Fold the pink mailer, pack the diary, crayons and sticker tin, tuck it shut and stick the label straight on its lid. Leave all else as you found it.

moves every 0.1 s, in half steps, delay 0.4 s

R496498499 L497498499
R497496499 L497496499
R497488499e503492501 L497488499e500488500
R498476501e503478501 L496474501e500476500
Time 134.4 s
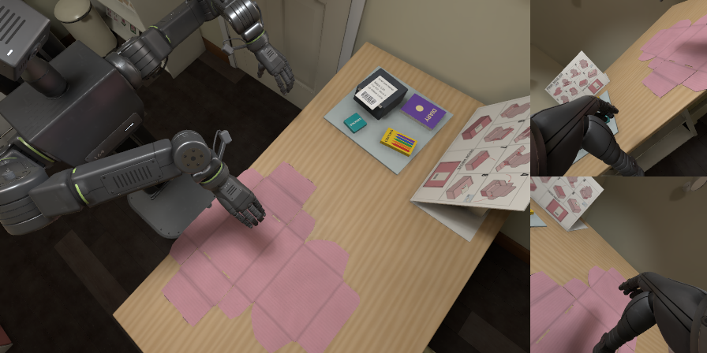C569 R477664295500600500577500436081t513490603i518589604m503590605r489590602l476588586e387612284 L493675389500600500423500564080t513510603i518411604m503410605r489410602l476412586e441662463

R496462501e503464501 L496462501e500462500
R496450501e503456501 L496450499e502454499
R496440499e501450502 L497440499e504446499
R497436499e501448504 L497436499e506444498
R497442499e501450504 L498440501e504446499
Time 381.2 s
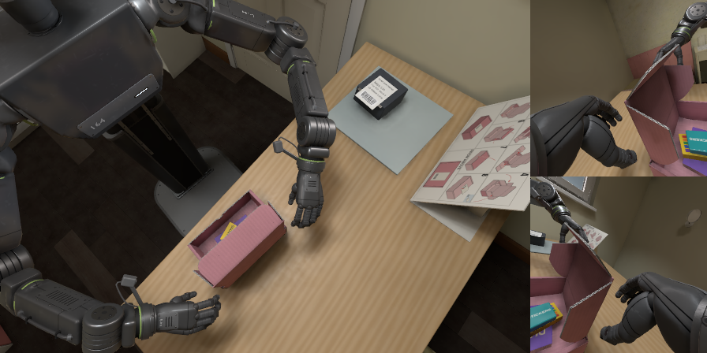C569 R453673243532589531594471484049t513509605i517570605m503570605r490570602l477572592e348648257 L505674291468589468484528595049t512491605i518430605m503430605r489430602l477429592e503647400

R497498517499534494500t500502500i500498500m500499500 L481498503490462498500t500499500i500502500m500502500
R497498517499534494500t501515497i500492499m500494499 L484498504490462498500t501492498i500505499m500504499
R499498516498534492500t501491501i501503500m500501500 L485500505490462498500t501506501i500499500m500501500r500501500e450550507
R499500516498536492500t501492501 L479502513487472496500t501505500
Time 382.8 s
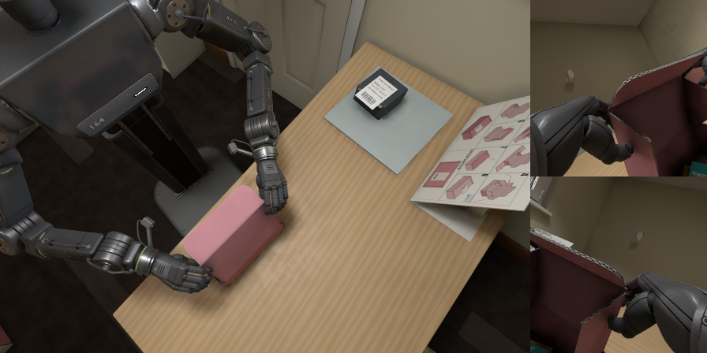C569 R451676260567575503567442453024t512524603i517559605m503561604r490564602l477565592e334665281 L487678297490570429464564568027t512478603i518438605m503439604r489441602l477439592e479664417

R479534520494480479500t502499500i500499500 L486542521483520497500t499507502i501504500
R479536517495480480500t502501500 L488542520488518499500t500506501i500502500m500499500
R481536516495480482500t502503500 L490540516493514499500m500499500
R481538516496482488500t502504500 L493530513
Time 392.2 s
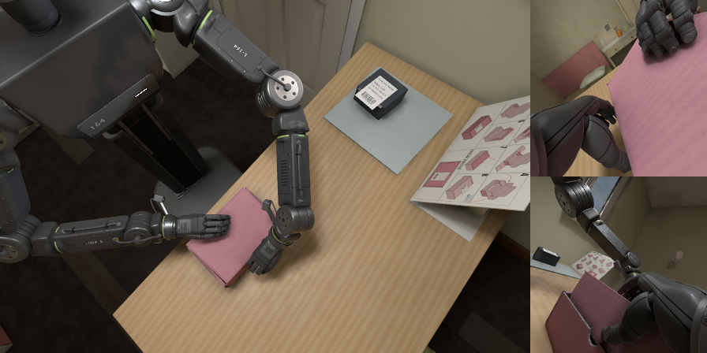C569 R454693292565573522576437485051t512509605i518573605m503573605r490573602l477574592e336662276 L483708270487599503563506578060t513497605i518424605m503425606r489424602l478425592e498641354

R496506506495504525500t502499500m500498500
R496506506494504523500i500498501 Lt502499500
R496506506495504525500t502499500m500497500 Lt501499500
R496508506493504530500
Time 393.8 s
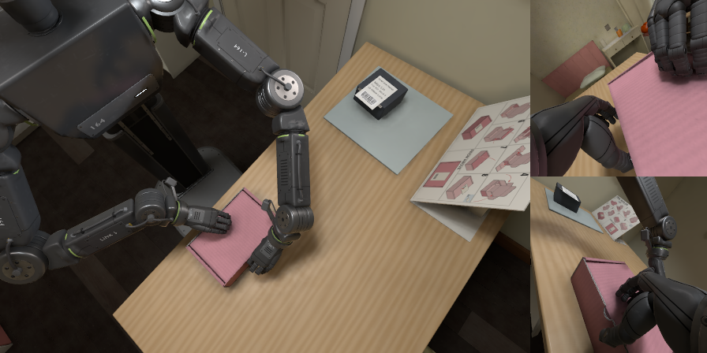C569 R451701294516599504598485484054t513506605i518573605m503572605r490573602l477574592e352658265 L482708270487599503563506578059t513497604i517425605m503425606r489424602l478424591e498641355

R499480498499490503500t500503500i500497500m500496500r500497500l500497500 L504464496498502496500t500497500i500503500m500503500r500502500l499503500
R500456491496478504500t500508500i500495500m500495500r500495500l500495500e514458457 L511430495499504494500t500491500i500508500m500508500r500508500l499508500
R500440469494466505500t500505500i500495500m500495500 L523416502498506492500t500488500i500512500m500512500r500511500l499511500
R496442444495460507500t500505500i500495500m500495500r500495500l500496500 L536426518500506491500t500488500i500512500m500512500r500511500l500508499
R495448424495456507500t500504500i500495500m500495500r500495500l500496500 L557452543500506491500t500496500i500502500m500502499l500503499
R497456414495454507500i500495500r500495500l500496500 L576474567500506491500t501484497i500508499m500504499r500505500l500502500e535476556
R497470414494454505500i500498500m500499500 L589488583498508492500t500499500i500502500m500502500e533482566
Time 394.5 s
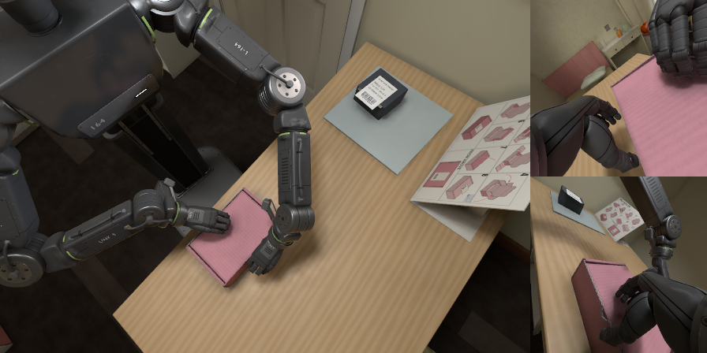C569 R451698294514599504599486490049t513508605i518570605m503569605r490570602l477571592e353656262 L483703270488599503563505577054t513494604i517427605m503428606r489426602l477428593e500638355

R498484416494456505500t501514497i500493499m500496499 L594494589498508492500t500493499i500506499m500504500e529484571
R499498422494456505500t500503500i500499500m500499500 L596496593500508491500t501484495i500511497m500507498e523488567
R498508425494456505500t500511498i500494499m500496499 L595496591500506491500t500503501i500499500m500501500e519488564
R495514428494456505500t499494501i500503500m500501500 L595496591500506491500m500499500e515490557
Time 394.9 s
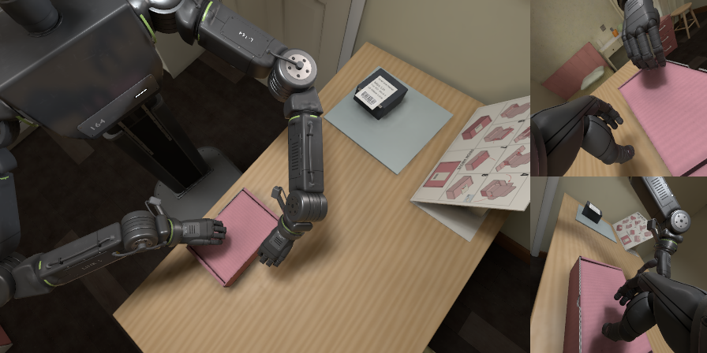C569 R450689282508600503598491517037t513514605i518564605m503564605r490564602l477566592e354640251 L493693275494600502566502575034t513483604i517437605m503436605r489437603l477436592e506632362

R496516435494458505500 L597496590500506491500e512488555
R496510457496470504500i500504501m500502501 L595498591500506491500e509486549
R499504480 L593496592501508488500
L585496598504508485500
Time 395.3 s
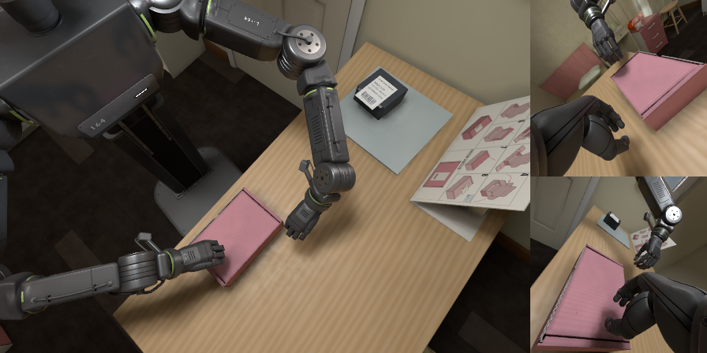C569 R450688267504600501590496543027t513521604i518560605m503561605r490563602l477565592e355631246 L510692291500600501570499572013t513470602i517447603m503443604r489439602l477437592e511629375

L574496606506506481500
L558496614512506476500
L547496620515506472500
L539496622518508469500
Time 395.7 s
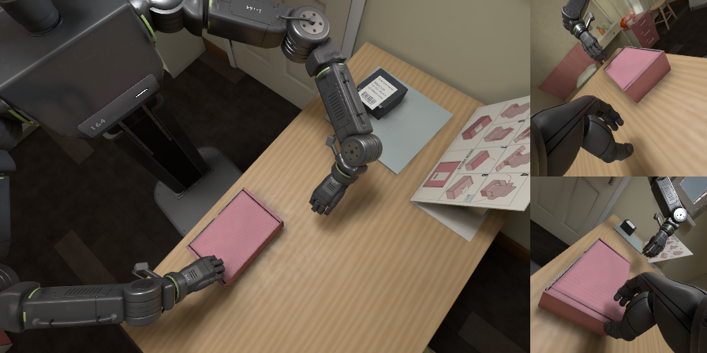C569 R449691258502600499580499560033t512517604i518563605m503562605r490563602l477565592e359630246 L528692307506600501572496569029t513482605i517440605m503440605r489439602l477437592e513627385

L537498622518506469500e494464577
L537498622520506468500
L538498624518506469500
L538498624518508469500
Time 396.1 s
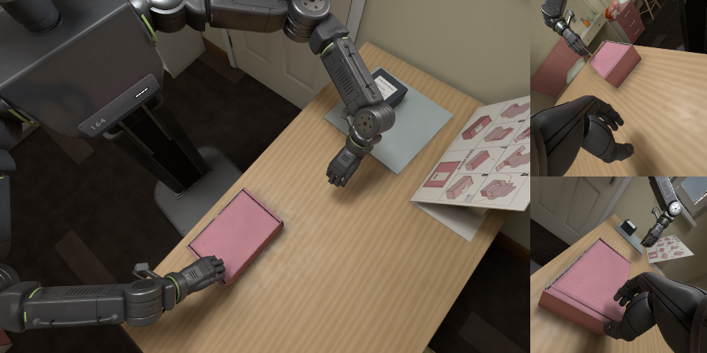C569 R449691258501600498580500560034t512516604i518563606m503562605r490563602l477565592e359630246 L540691327519598506574482565030t513482605i517439605m503440605r489439602l477437592e514623398

L538498624517508467500
L535498623517506467500
L535500619518506469500
L531510601514504475500
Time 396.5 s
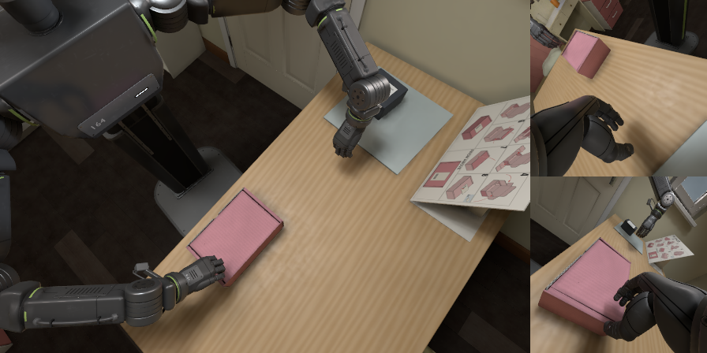C569 R449691258501600498580500560034t512516604i518563606m503562605r490563602l477565592e359630246 L548691350539591515570460559030t513482605i517439605m503440605r489439602l477437592e512617413

L524524578511504481500
L514540546507502487500
L507548523
L502536508
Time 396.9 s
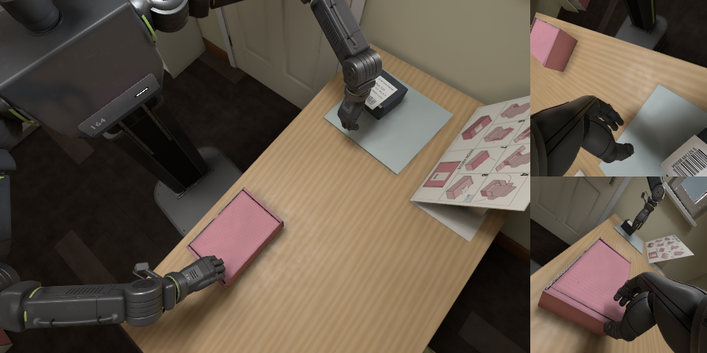C569 R449691258501600498580500560034t512516604i518563606m503562605r490563602l477565592e359630246 L556691372557579521563441551030t513482605i517439605m503440605r489439602l477437592e507612426

L498518501
hold
hold
hold
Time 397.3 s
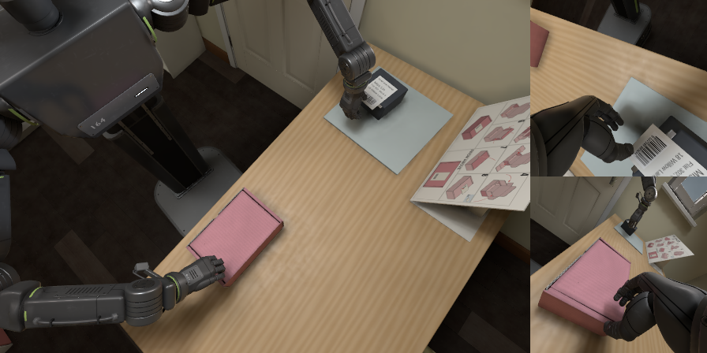C569 R449691258501600498580500560034t512516604i518563606m503562605r490563602l477565592e359630246 L560697383564573524558433547030t513482605i517439605m503440605r489439602l477437592e505612429

hold
hold
R496498500
R495498498 L497496499
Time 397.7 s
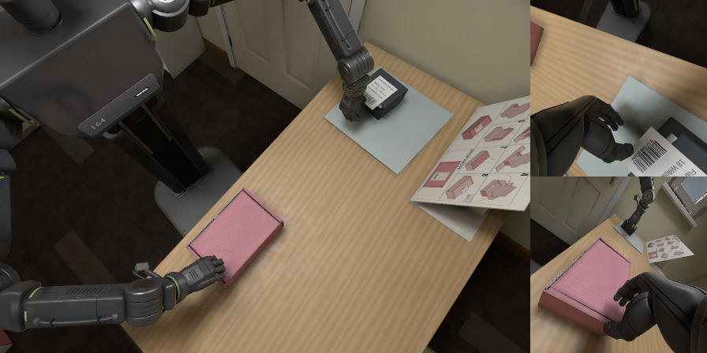C569 R449691258501600498580500560034t512516604i518563606m503562605r490563602l477565592e359630246 L560699383564573525558433547030t513482605i517439605m503440605r489439602l477437592e506613428

hold
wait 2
L514498515
L531498531
L537498537
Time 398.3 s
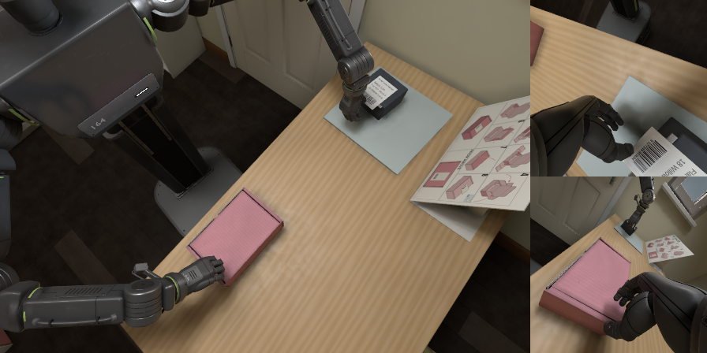C569 R449691258501600498580500560034t512516604i518563606m503562605r490563602l477565592e359630246 L560699383564573525558433547030t513482605i517439605m503440605r489439602l477437592e506613428

L530498532
L517498521
hold
hold
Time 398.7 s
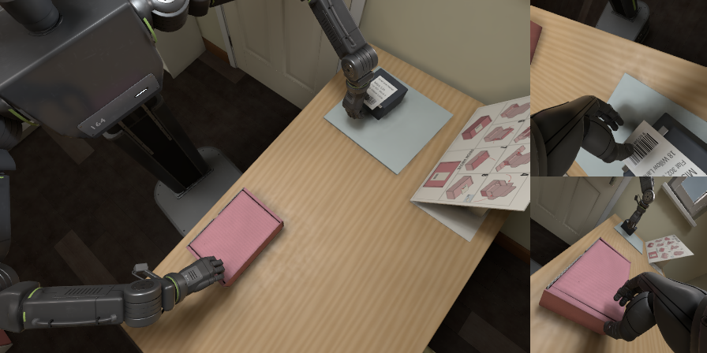C569 R449691258501600498580500560034t512516604i518563606m503562605r490563602l477565592e359630246 L563699386564573525558433547030t513482605i517439605m503440605r489439602l477437592e506613428

Lt500496499i500502500m500502500r500504500l500503500
Lt500493499i500504500m500504500r500506500l500505500
Lt500494500r500506500
Li500504500m500504500r500506500l500505500
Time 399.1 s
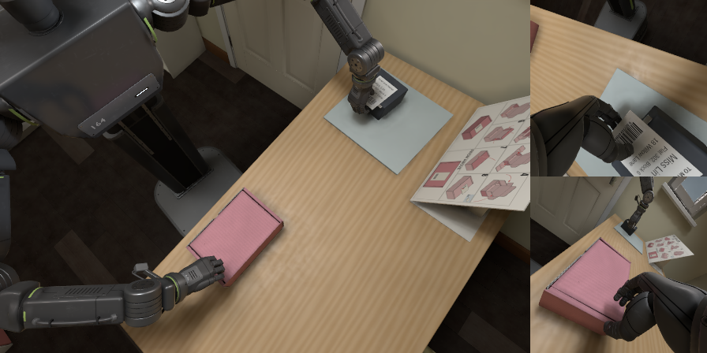C569 R449691258501600498580500560034t512516604i518563606m503562605r490563602l477565592e359630246 L567699389564573525558433547030t513482605i517439605m503440605r489439602l477437592e506613428

Lt500497500i500504500m500504500r500506500l500505500
Lt500496500i500504500m500504500r500506500l500505500
Lt500496500i500504500m500504500r500506500l500505500
Lt500496500i500504500m500504500r500506500l500505500
Lt500496500i500504500m500504500r500506500l500505500
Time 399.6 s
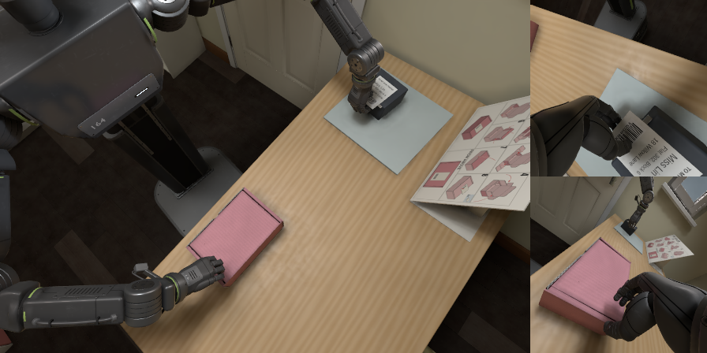C569 R449691258501600498580500560034t512516604i518563606m503562605r490563602l477565592e359630246 L567699389564573525558433547020t513476604i517443605m503444605r489445603l477442592e506613428

Lt500495500i500504500m500504500r500505499l500505500
Li500504500m500504500l500505500
Lt500495500i500505500m500504500l500505500
Lt499500500i500505500m500505500r500501500
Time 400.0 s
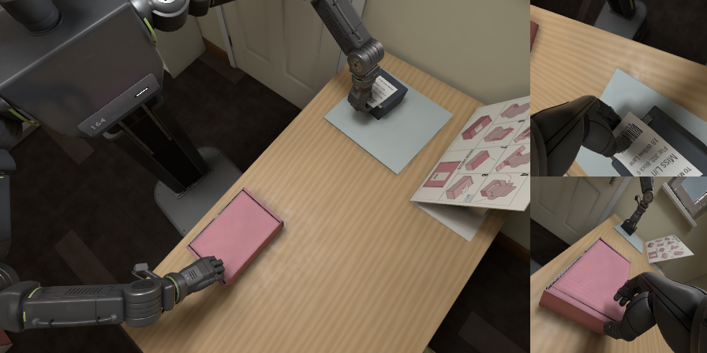C569 R449691258501600498580500560034t512516604i518563606m503562605r490563602l477565592e359630246 L567699389564573525558433547011t513472605i517448605m503449605r489453603l477449592e506613428

Li500502500m500505500
Lt500494498i500502499m500500499r500502500l500501500
L501500502t501487496i500503498m500499499
Lt502483495i500505498m500500499r500501500
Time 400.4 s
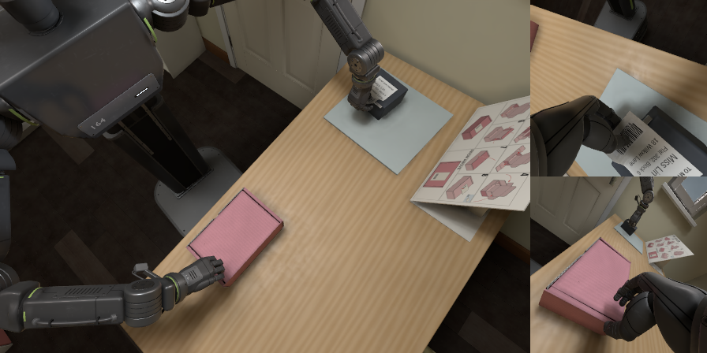C569 R449691258501600498580500560034t512516604i518563606m503562605r490563602l477565592e359630246 L567699389564573525558433547004t513469605i517452605m503453605r489457602l477455592e506613428

Lt502486495m500502499
Li500506498m500503498
hold
hold
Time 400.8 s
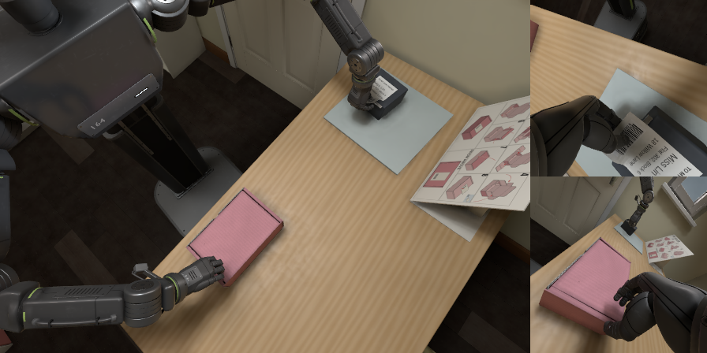C569 R449691258501600498580500560034t512516604i518563606m503562605r490563602l477565592e359630246 L567699389564573525558433547002t513469605i517454605m503455605r489458602l477457592e506613428

L498466501498508505500
L498428501496514511500
L496392502495522516500m501504499
L492376497496524518500t501491497
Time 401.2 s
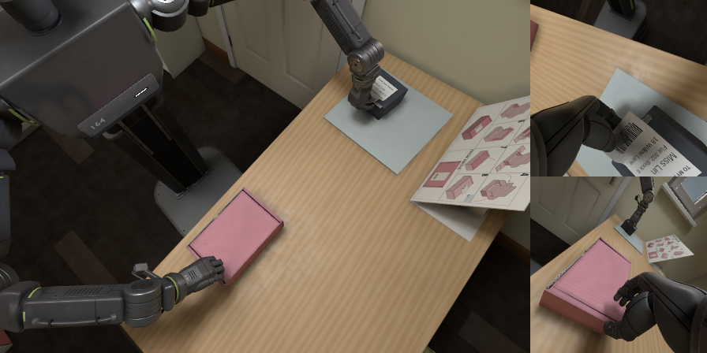C569 R449691258501600498580500560034t512516604i518563606m503562605r490563602l477565592e359630246 L567699389564572525557433547000t513467605i518455605m503454605r489459602l477457592e506613428

L479386486496526518500
L467408470496526518500
L445442445496526518500
L428468424496526518500
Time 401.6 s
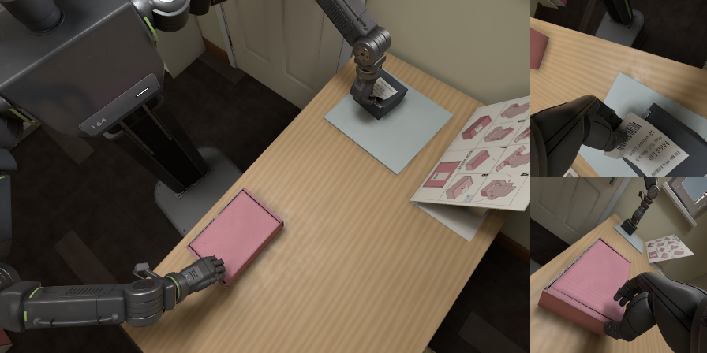C569 R449691258501600498580500560034t512516604i518563606m503562605r490563602l477565592e359630246 L567692389563575521563436544000t513464604i518455605m503454604r489459602l477457592e504609431

L414486414496528518500
L408494410497530517500
L405496409498534514500
L407498408499540512500e524512463
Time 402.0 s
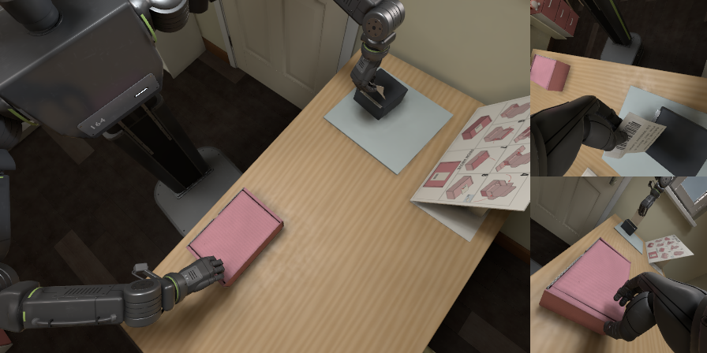C569 R449691258501600498580500560034t512516604i518563606m503562605r490563602l477565592e359630246 L562673384556583507577446534000t513464604i518455605m504455605r489459602l477457592e503606433

L407498408502544508500
L407498408503546505500
L407498408502546504500
L408498410502544504500e530510431
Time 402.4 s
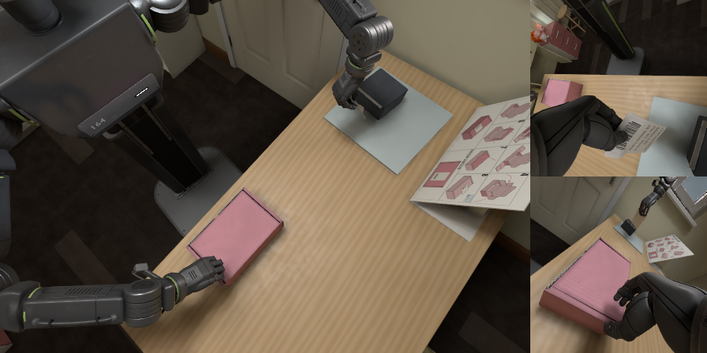C569 R449691258501600498580500560034t512516604i518563606m503562605r490563602l477565592e359630246 L546671368548588497587454520000t513464604i518455605m504455605r489459602l477457592e505607430

L408498410502544504500e532498421
L408496410502546504500e532488412
L408498410499546503500e528484405
L408498412496544497500e524474401
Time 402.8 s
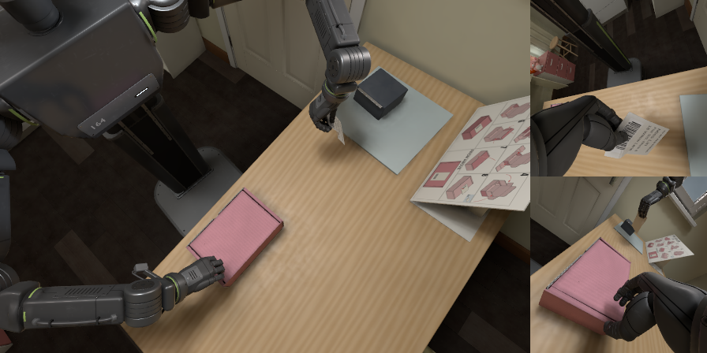C569 R449691258501600498580500560034t512516604i518563606m503562605r490563602l477565592e359630246 L530671351542590486590457494000t513464604i518455605m504455605r489459602l477457592e509610422

L409498414494542492500e518466399
Re504502500 L411498417488540486500e511456398
L412498419485540483500e504450397
L413500421484538481500t501493497i499506498m500504498e498464398
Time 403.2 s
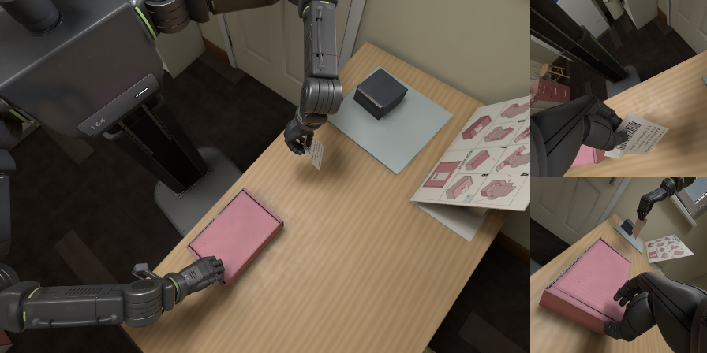C569 R449691258501600498580500560034t512516604i518563606m503562605r490563602l477565592e359630246 L516671337536591477587459472000t513464604i518455605m504455605r489459602l477457592e515609407

L412502419486532485500e491482393
L410504415489524488500e483498386
L408504410492516493500e472502378
L407506408e465508377
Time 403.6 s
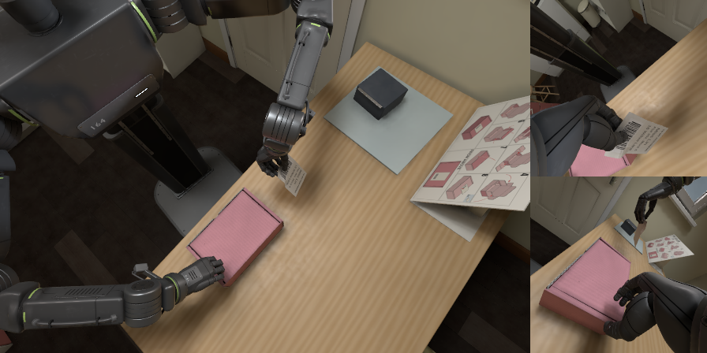C569 R449691258501600498580500560034t512516604i518563606m503562605r490563602l477565592e359630246 L498671318534586462572451451000t513464604i518455605m504455605r489459602l477457592e517602389

Re501502502 L407508408e457512379
L408508412e448514387
L417510419
L427504431
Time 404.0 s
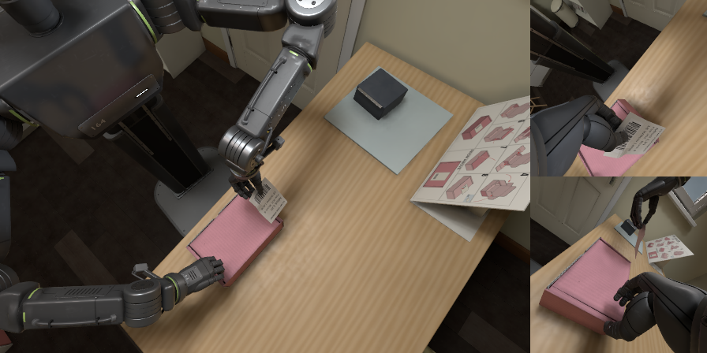C569 R449691258501600498580500560034t512516604i518563606m503562605r490563602l477565592e359630246 L482672303534580451558441444000t513465604i517455605m504456604r489459602l477457592e514599368

L453502456
L478500482
hold
hold
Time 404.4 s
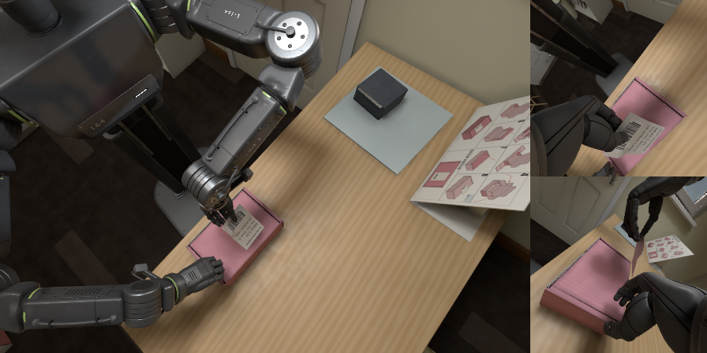C569 R449691258501600498580500560034t512516604i518563606m503562605r490563602l477565592e359631246 L468673288534580451557441443000t513465604i517455605m504456604r489459602l477457592e506601348

hold
hold
hold
L501500502
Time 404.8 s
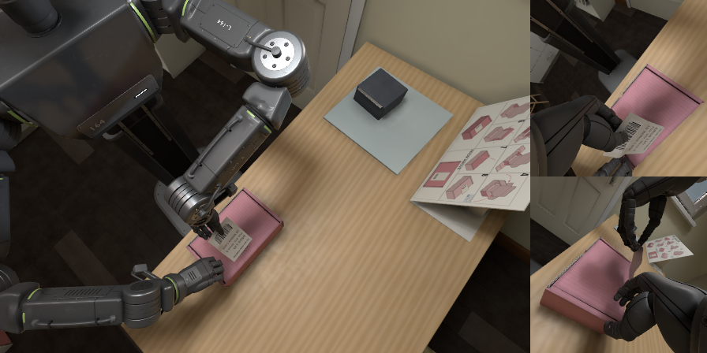C569 R449691258502600498580500560034t512516604i518563606m503562605r490563602l477565592e359630246 L460674280534580450557441444000t513465604i517455605m504456604r489459602l477457592e501603341

L502500504
hold
hold
hold
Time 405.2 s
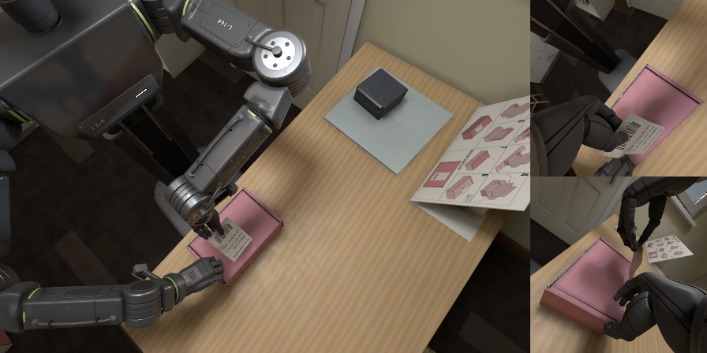C569 R449691258502600498580500560034t512516604i518563606m503562605r490563602l477565592e359630246 L460674280533580450558441444000t513465604i517455605m504456604r489459602l477457592e501603342

L501516502499508498500
L500532500499516498500
L498538501501514497500
L499536503499508498500
L493532508
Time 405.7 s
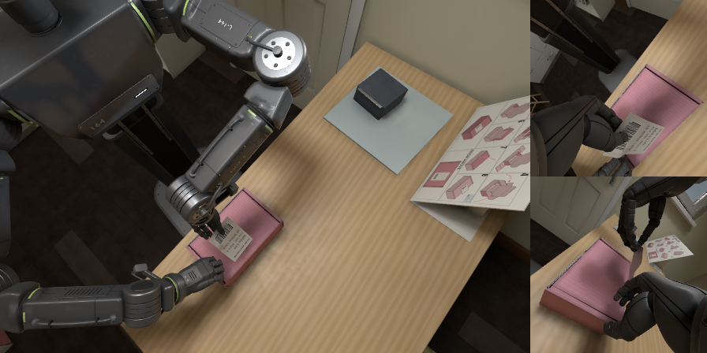C569 R449691258501600498580500560034t512516604i518563606m503562605r490563602l477565592e359630246 L461674281533580450558441444000t513465604i517455605m504456604r489459602l477457592e501603342

L486530516
L480532522499500498500
R505500506 L480532522498500496500
R532502529 L480532519496500497500e491514491
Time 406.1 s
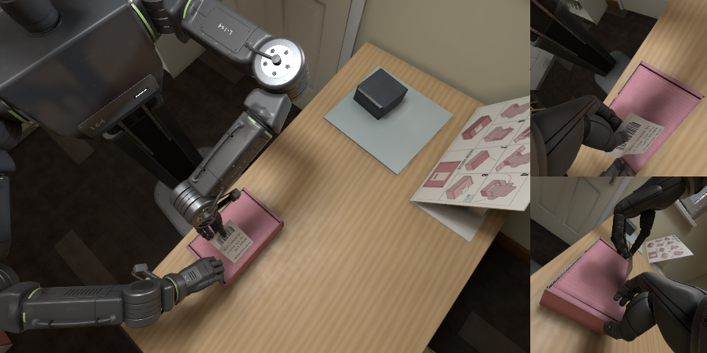C569 R449691258501600498580500560034t512516604i518563606m503562605r490563602l477565592e359630246 L460680280531580448553440440000t513465604i517455605m504456604r489459602l477457592e501606341

R561506554 L482532518496500497500
R578512570 L487534518496500496500
R579518572 L488534517493500495500
R563528558 L489534514492500493500i500507497l500501500
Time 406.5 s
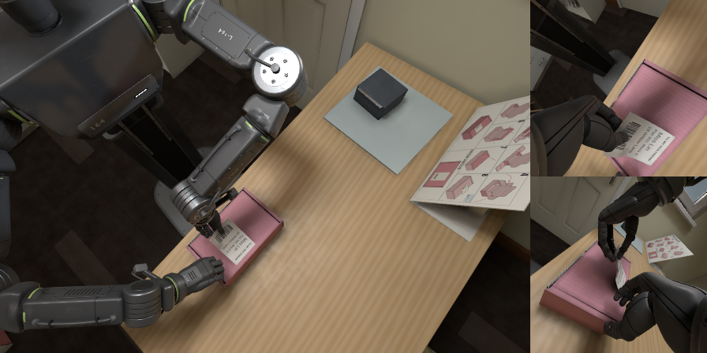C569 R449691258501600498580500560034t512516604i518563606m503562605r490563602l477565592e359631246 L458685282531579447552439440000t513465604i517455605m504456604r489459602l477457592e500610340

R542534544499500498500 L489532510492500493500
R522536527 L492522506495500494500
R509530513
R501518506
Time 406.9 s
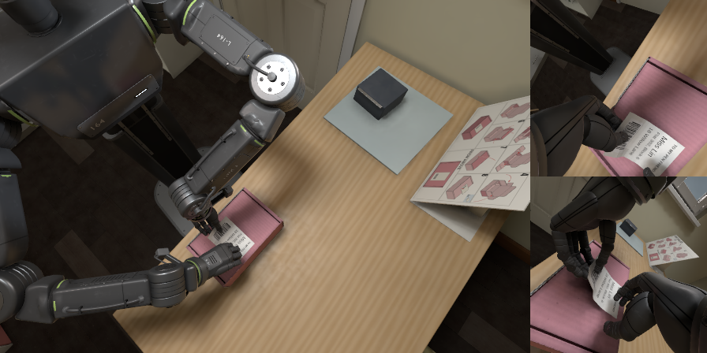C569 R461693268501600499580500560034t512516604i518563606m503562605r490563602l477565592e371634248 L455692285534576445550436442000t513465604i517455605m504456604r489459602l477457592e499612339

Rm500501500
hold
hold
R498508501 Lt500496499i499503499m500501499
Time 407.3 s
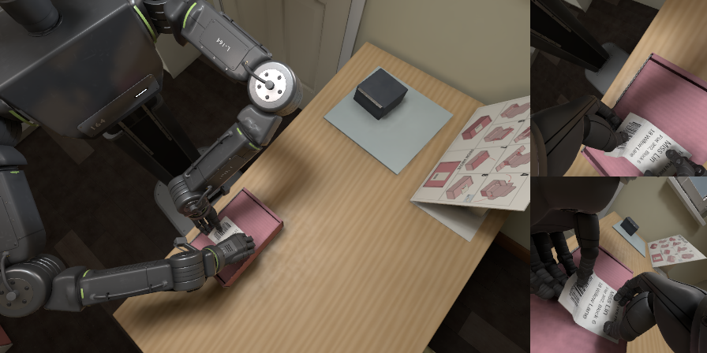C569 R467698273501600498580500560034t512516604i518563606m503562605r490563602l477565592e377638251 L454697286536573442548432444000t514465604i518456605m504456604r489459602l477458592e497615338

Rm500502500 Lt499500500i500501500m500499500
Rt501500500i500502500 L501498502t500501500i500499500r500499500l500499500
Lt500502500i500498500m500498500r500498500l500498500
Rt501500501m500501501 Lt500502500i500497500m500498500r500497500l500497500
